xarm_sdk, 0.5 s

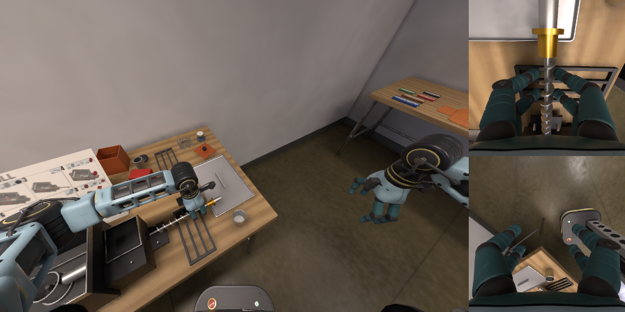R 353 -389 219, 0 0 -100, -99 12 0, 74, tips 19 -45 131, 19 45 131, -19 45 131, -19 -45 131. L 408 148 63, -1 1 -100, -86 -51 0, 17, tips 18 17 131, 19 -16 131, -19 -17 131, -19 17 131. Base. Head 0 47. Camera 133 -1 670, 68 0 -73, 0 -100 0
right.set_servo_cartesian([353.2, -389.0, 218.9, 180.0, 0.3, -97.1])
right.set_gripper_position(566)
right.move_thumb(18.7, -45.3, 131.2)
right.move_index(18.6, 45.3, 131.0)
right.move_middle(-18.6, 44.8, 130.8)
right.move_ring(-18.6, -44.8, 131.2)
left.set_servo_cartesian([407.6, 148.1, 62.9, 179.9, 0.6, -59.0])
left.set_gripper_position(133)
left.move_thumb(18.5, 17.3, 130.6)
left.move_index(18.6, -16.3, 130.8)
left.move_middle(-18.6, -16.5, 131.2)
left.move_ring(-18.6, 17.2, 131.0)
base.move(0.0, 0.0, 0.0)
head.move(0.0, 47.0)

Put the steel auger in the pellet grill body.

right.set_servo_cartesian([353.0, -389.0, 219.0, 180.0, 0.2, -97.1])
right.set_gripper_position(565)
right.move_thumb(18.7, -45.1, 131.2)
right.move_index(18.6, 45.1, 131.0)
right.move_middle(-18.6, 45.1, 130.8)
right.move_ring(-18.6, -45.0, 131.2)
left.set_servo_cartesian([395.1, 169.9, 64.3, 179.9, 0.7, -59.0])
left.set_gripper_position(18)
left.move_thumb(18.5, 3.1, 125.4)
left.move_index(18.6, 7.4, 119.0)
left.move_middle(-18.6, 8.2, 119.3)
left.move_ring(-18.6, -6.6, 119.3)
base.move(0.0, 0.1, 0.0)
